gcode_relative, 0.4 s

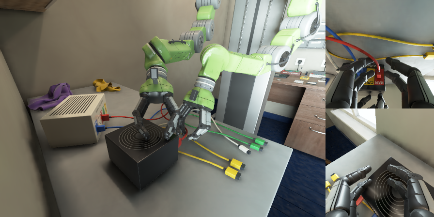R 711 79 117, 50 52 -70, 73 -69 0, 36, tips 18 -26 146, 18 26 147, -18 26 147, -18 -26 147. L 588 83 56, 50 2 -87, -5 100 0, 24, tips 18 20 147, 18 -20 146, -18 -20 147, -18 20 146. Base. Camera 913 319 325, -62 -66 -41, -72 69 -2

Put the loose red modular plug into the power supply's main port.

T1 G91 G1 X0.0 Y0.0 Z0.0 A0.0 B0.0 C0.0 S36.2
T1 M100 (middle) 0.0 0.9 -1.3
T2 G91 G1 X9.6 Y-1.4 Z-14.3 A0.0 B-0.1 C-0.5 S24.1
T2 M100 (index) 0.0 -1.0 -0.2
